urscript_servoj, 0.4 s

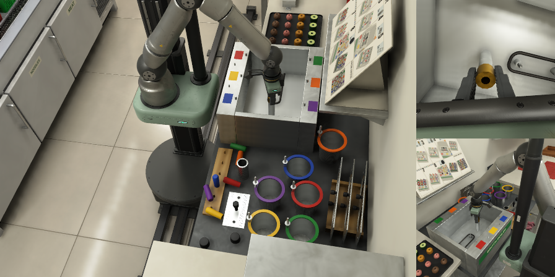R joints -95 26 -4 115 2 40 162, 23 458 143, 0 0 -100, -95 -32 0, 28. Torso joints 463. Base. Camera 1207 606 1501, -56 -21 -80, -21 97 -11
servoj([-1.6602, 0.4485, -0.0614, 2.0002, 0.0386, 0.6949, 2.8230])
rq_move(190)
set_torso([0.463])
set_base([0.000, 0.000, 0.0000])

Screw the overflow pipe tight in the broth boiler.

servoj([-1.6608, 0.4437, -0.0616, 1.9963, 0.0383, 0.7042, 2.8238])
rq_move(155)
set_base([0.000, 0.000, 0.0001])
